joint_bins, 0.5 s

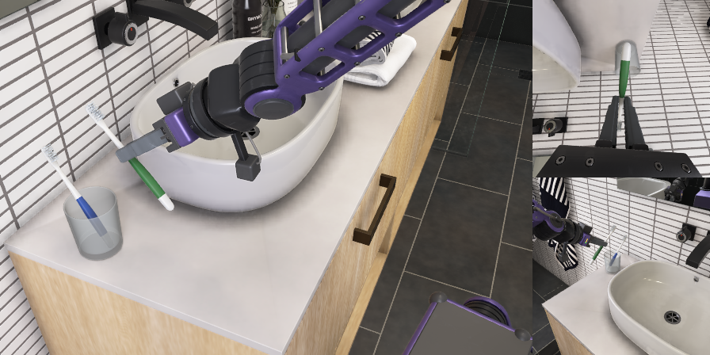R joints -43 34 -30 108 -22 -14 47, 658 195 181, 79 17 -59, -12 98 12, 9. Torso joints 58. Camera 177 585 602, 44 -65 -62, -83 -56 0

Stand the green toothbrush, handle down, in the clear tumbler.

127 174 106 96 164 60 117 1 128
